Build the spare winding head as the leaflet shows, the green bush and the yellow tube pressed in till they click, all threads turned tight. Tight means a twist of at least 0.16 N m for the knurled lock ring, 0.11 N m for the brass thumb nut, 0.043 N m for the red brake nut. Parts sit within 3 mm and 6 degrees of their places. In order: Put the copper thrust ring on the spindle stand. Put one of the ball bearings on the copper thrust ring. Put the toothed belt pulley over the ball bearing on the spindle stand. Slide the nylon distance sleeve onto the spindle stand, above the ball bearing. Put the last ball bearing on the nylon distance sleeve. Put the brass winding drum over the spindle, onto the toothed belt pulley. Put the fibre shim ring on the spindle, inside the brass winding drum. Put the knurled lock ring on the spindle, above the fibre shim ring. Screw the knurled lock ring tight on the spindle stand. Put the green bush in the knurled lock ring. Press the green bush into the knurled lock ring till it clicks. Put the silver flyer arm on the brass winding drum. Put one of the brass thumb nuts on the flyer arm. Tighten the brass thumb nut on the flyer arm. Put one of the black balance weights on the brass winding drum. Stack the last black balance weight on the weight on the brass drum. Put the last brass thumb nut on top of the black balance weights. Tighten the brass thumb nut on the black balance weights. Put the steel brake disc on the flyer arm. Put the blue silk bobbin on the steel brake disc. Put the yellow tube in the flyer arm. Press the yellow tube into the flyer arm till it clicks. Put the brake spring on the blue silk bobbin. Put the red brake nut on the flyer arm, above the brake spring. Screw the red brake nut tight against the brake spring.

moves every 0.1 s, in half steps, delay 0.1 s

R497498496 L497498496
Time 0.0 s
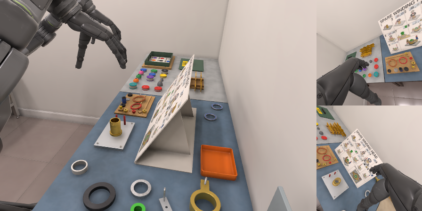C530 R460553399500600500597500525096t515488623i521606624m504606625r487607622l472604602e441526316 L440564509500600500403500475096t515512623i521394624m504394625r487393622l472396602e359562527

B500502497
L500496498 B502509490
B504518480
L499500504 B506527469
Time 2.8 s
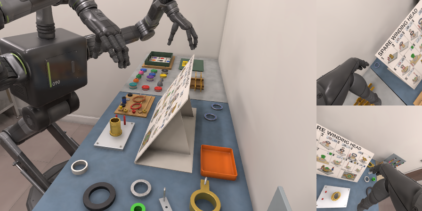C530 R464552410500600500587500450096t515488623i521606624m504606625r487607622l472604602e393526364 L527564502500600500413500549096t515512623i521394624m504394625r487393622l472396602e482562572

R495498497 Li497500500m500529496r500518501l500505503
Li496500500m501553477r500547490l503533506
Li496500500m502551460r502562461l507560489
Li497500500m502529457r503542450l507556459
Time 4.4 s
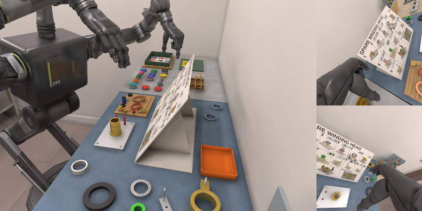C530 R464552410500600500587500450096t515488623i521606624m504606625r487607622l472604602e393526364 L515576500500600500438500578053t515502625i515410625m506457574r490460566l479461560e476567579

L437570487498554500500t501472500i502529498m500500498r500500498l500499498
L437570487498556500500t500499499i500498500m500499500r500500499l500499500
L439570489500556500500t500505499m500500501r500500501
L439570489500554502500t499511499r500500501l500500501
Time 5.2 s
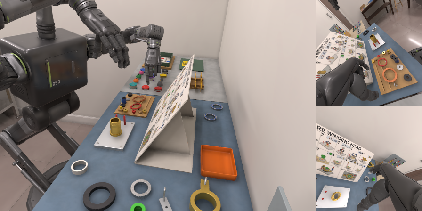C530 R464552410500600500587500450096t515488623i521606624m504606625r487607622l472604602e393526364 L490606496500600500511500599048t515496625i515409625m506457575r490460566l479460560e466572588

L451560489498544500500
L460552491500536500500
L473542495500524500500
L483530497500512500500
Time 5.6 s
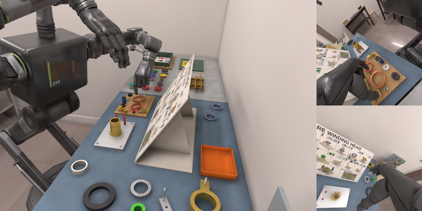C530 R464552410500600500587500450096t515488623i521606624m504606625r487607622l472604602e393526364 L480618494500600500540500592048t515497625i515409625m506457575r490460566l479460560e467574587

L492516499
hold
L500498498500500500500
L500496498
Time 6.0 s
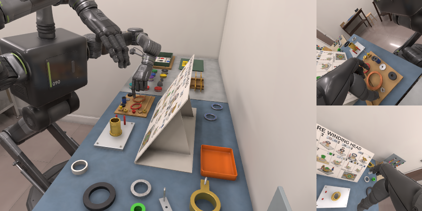C530 R464552410500600500587500450096t515488623i521606624m504606625r487607622l472604602e393526364 L479621494500600500543500590048t515497625i515409625m506457575r490460566l479460560e467574587

hold
hold
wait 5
L495496497
hold
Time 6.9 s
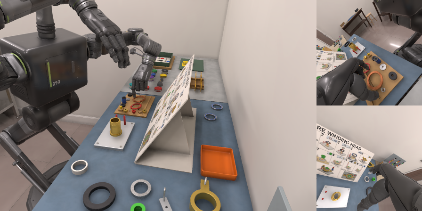C530 R464552410500600500587500450096t515488623i521606624m504606625r487607622l472604602e393526364 L479621494500600500543500590048t515497625i515409625m506457575r490460566l479460560e468574587

hold
hold
L499506494
L498516490
L498524490
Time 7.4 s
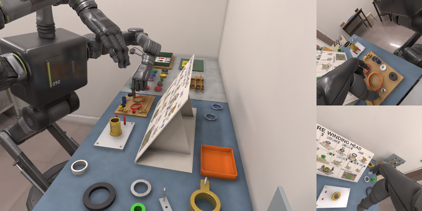C530 R464552410500600500587500450096t515488623i521606624m504606625r487607622l472604602e393526364 L479621493500600500543500590048t515497625i515409625m506457575r490460566l479460560e468575587

L497524494
L497520496
L498512498
L498506498
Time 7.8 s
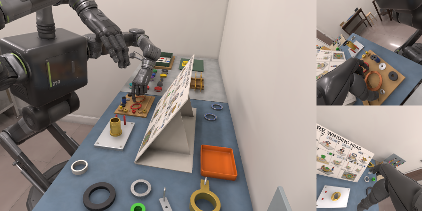C530 R464552410500600500587500450096t515488623i521606624m504606625r487607622l472604602e393526364 L479627492500600500543500590048t515497625i515409625m506457575r490460566l479460560e469576586

hold
hold
Lt500498500i499503500
Lt500496500i499505500
Lt500496500i500505500
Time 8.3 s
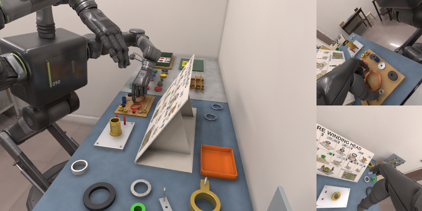C530 R464552410500600500587500450096t515488623i521606624m504606625r487607622l472604602e393526364 L479628492500600500543500590047t515496625i515411625m506457575r490460566l479460560e469576586

Lt500496500i500505500
Lt500496500i500505500
Lt500496500i500505500
Lt500499500i500502500
Lt501495500i501506500m500500498r500500498l500500499
Lt501493500i501507500m500500497r500500497l500500497
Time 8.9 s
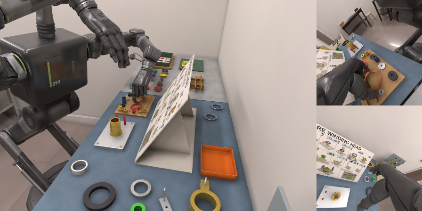C530 R464552410500600500587500450096t515488623i521606624m504606625r487607622l472604602e393526364 L479627492500600500543500590040t515492624i515417625m506457575r490460566l479460560e469576586

Lt500492500i501507500m500500497r500500497
Li501507500m500500497r500500497l501499498
Li500507500m500500497r500500497l501499498
Lt500492499i500506499m500500497r500500497l500499498
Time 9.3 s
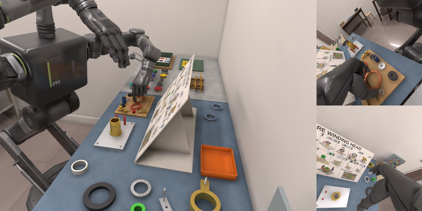C530 R464552410500600500587500450096t515488623i521606624m504606625r487607622l472604602e393526364 L479627492500600500543500590036t515490625i516421626m506457570r490460562l479460556e469576586

Lt500492499i500506499m500500497r500499498l500500498
L498498498
Lm500499498r500499499l500500498
Lt501492500i501508500r500499499
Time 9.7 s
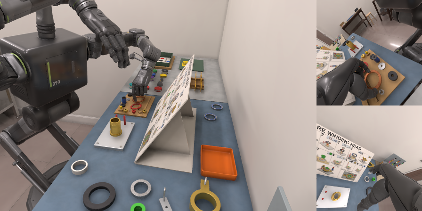C530 R464552410500600500587500450096t515488623i521606624m504606625r487607622l472604602e393526364 L479627492500600500543500590033t515488624i515422625m506457567r490459560l478459554e469576586

Lt501492500m500499499r500499499
Lt500491500i500509499m500500498r500499499
Lt500495500i500505499m501500500l501500501
L500502500t500504500i500497500m500501504r500500502l500500503
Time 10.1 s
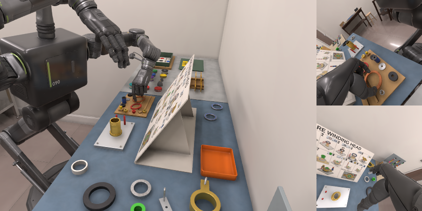C530 R464552410500600500587500450096t515488623i521606624m504606625r487607622l472604602e393526364 L479627492500600500543500590030t515484624i515423626m506456565r490458558l478459553e469576586

Lt500511500i500489500m500501508r500502506l500501503
Lt500513500i500487500m500501507r500502506l501502504
Lt499514500i500488500m500500505r500501504l501502503
Lt500506500i500495500r500500502l501501503
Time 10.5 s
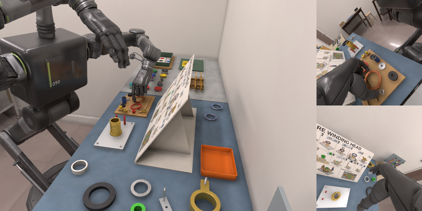C530 R464553410500600500587500450096t515488623i521606624m504606625r487607622l472604602e393526364 L479627492500600500543500590045t515495624i515412626m507457573r490460564l479461557e469576585

Lt500501500i500499500
Li500501500r500500501
Lt500498500l500499501
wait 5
L498500498
L496504501500498500500
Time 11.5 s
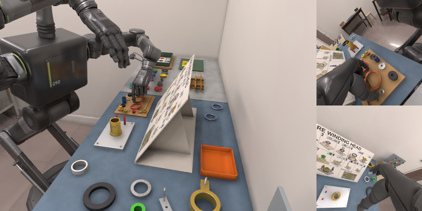C530 R464552410500600500587500450096t515488623i521606624m504606625r487607622l472604602e393526364 L479627492500600500543500590049t515497624i515409626m506457575r490460566l479461560e469576586

L496506501
L498504500
L498502498
L498502498
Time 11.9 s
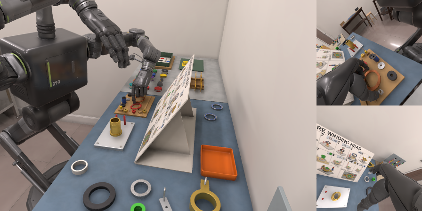C530 R464552410500600500587500450096t515488623i521606624m504606625r487607622l472604602e393526364 L479628492499600500542500591049t515497624i515409626m506457575r490460566l479461560e469576586

L498502498
L498498498
hold
hold
hold
Li500501500
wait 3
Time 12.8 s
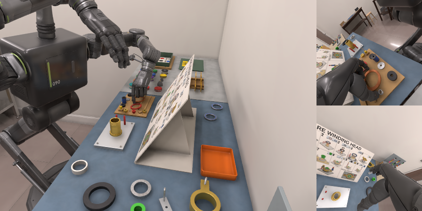C530 R464552410500600500587500450096t515488623i521606624m504606625r487607622l472604602e393526364 L479629492500600500542500591048t515497624i515410626m506457575r490460566l479461560e469576586

Lt500498500
Lt500495500i500504500
hold
Lt500495500i500504500
L498498500t500495500i500505500
hold
Lt500499500i500501500
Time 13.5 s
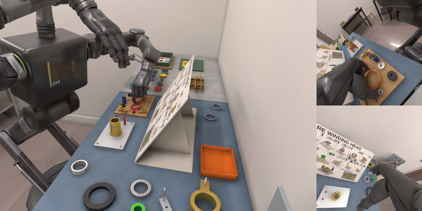C530 R464552410500600500587500450096t515488623i521606624m504606625r487607622l472604602e393526364 L479629492500600500542500591041t515491624i515414625m506457575r490460566l479461560e469576586

Lt500495500i500505500m500500498r500500499l500500499
Lt500491500i500509500m500500497r500500497l500500497
Lm500500497l501500497
Li501509500m500500497r500500497
Lt500491500m500500497r500500497l501500498
Lm500500497l500500498
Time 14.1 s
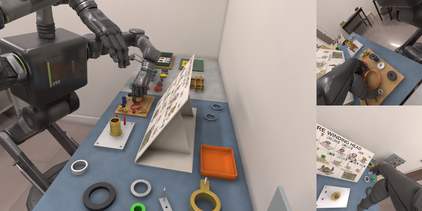C530 R464552410500600500587500450096t515488623i521606624m504606625r487607622l472604602e393526364 L479629492500600500542500591040t515491624i515415625m506457571r490460563l479461557e469576586

Lm500500497r500500497l500500498
L500496498m500500497l500500498
L500492498m500500497r500500497l500499498
L498486498
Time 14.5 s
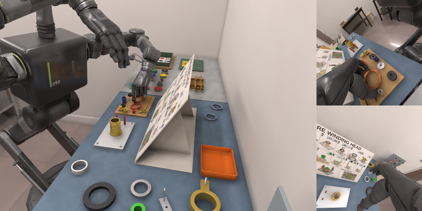C530 R464552410500600500587500450096t515488623i521606624m504606625r487607622l472604602e393526364 L479629492500600500542500591039t515490625i515415626m506457567r491460560l479461554e469576586

L498476498m500499497r499499498l500499498
L497470494500498500500
L496462489500496500500
L493458483500494500500t501491500m500499499r500499499l500499499
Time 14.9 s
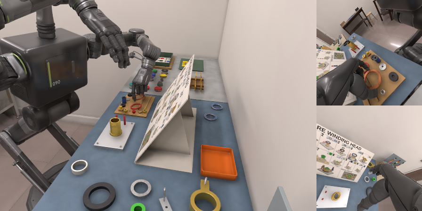C530 R464552410500600500587500450096t515488623i521606624m504606625r487607622l472604602e393526364 L479625492500600500542500591040t515490625i515415626m506456563r490459557l479459552e469575586

L491452475500490500500
L490446467500488500500
L489440461500488500500t501491499r500498499
L487438454500484500500
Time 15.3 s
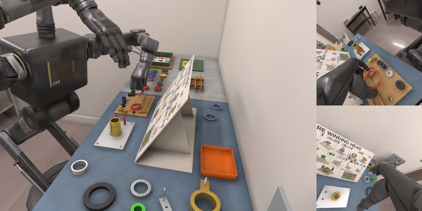C530 R464552410500600500587500450096t515488623i521606624m504606625r487607622l472604602e393526364 L478615487500600500536500593040t515490625i515415626m506455563r490458556l478458551e472575583

L485436444500480500500
L481442430500476500500
L478454415500470500500e565480421
L474468403500466500500
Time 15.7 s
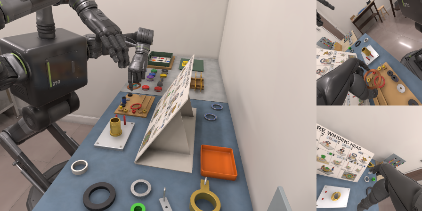C530 R464552410500600500587500450096t515488623i521606624m504606625r487607622l472604602e393526364 L475603476500600500523500597040t515490624i515415626m506455562r490457556l478458551e482574574

L473482397500464500500
L473494397500462500500
L475502399500462498500
L474508403500464498500
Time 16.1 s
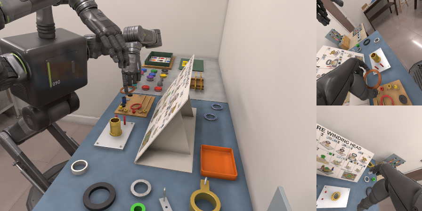C530 R464553410500600500587500450096t515488623i521606624m504606625r487607622l472604602e393526364 L470599456499600500498500600040t515490624i515415626m506455562r490457556l478458551e495569552

L476514413498468500500
L479518422498470500500
L483522432500474500500e508494409
L485524440500478500500e503498420
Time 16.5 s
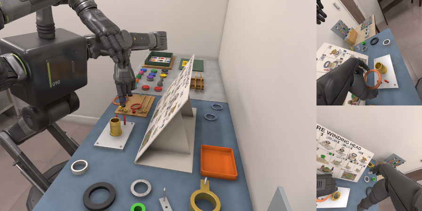C530 R464553410500600500587500450096t515488623i521606624m504606625r487607622l472604602e393526364 L465602437500600500475500597040t515490624i515415626m506455562r490457556l478458551e500567527

L485524450500482498500e499502431
L488524459498484498500e498506445
L490520467498488500500
L494520477500490500500
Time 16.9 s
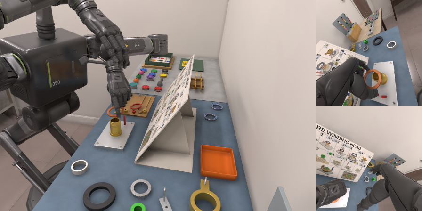C530 R464553409500600500587500450096t515488623i521606624m504606625r487607622l472604602e393526364 L462607426500600500462500593040t515490624i515415626m506455562r490457556l478458551e500567512

L495518487
L497514494
L498506498
L498500500
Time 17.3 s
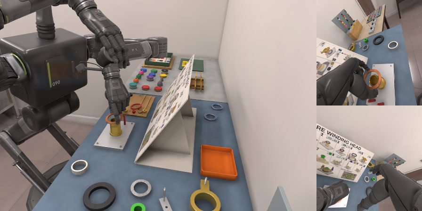C530 R464553409500600500587500450096t515488623i521606624m504606625r487607622l472604602e393526364 L462612422500600500458500591040t515490624i515415626m506455562r490457556l478458551e500569507

hold
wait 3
L499498504
hold
hold
